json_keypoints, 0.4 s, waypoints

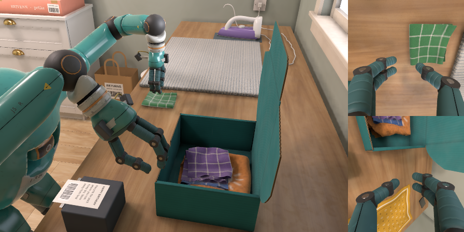R 576 -201 990, 64 1 -77, 77 2 64, 24, tips 0 -21 145, 12 20 147, -12 20 147. L 425 365 867, 2 3 -100, 4 100 4, 37, tips 0 28 145, 12 -26 147, -12 -26 147. Base. Camera 726 -640 1382, -20 83 -53, 97 23 0
{"right": {"points": [499.5, -202.5, 1082.8, 559.2, -201.5, 976.3, 593.3, -200.7, 1004.7], "thumb": [0.0, -21.5, 145.4], "index": [11.5, 20.0, 146.6], "middle": [-11.5, 19.9, 146.8]}, "left": {"points": [422.4, 360.9, 987.0, 426.2, 393.3, 868.1, 423.9, 336.7, 866.1], "thumb": [0.0, 27.7, 145.2], "index": [11.5, -26.1, 146.6], "middle": [-11.5, -26.2, 146.7]}, "base": [0.0, 0.0, 0.000]}

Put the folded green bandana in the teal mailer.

{"right": {"points": [499.5, -202.4, 1082.8, 559.1, -201.5, 976.3, 593.3, -200.8, 1004.7], "thumb": [0.0, -21.3, 145.4], "index": [11.5, 20.4, 146.8], "middle": [-11.5, 19.8, 146.9]}, "left": {"points": [408.0, 385.4, 920.1, 406.3, 418.2, 801.2, 409.2, 360.8, 799.2], "thumb": [0.0, 28.0, 145.2], "index": [11.5, -26.9, 146.8], "middle": [-11.5, -26.5, 146.8]}, "base": [-0.1, 0.0, 0.000]}
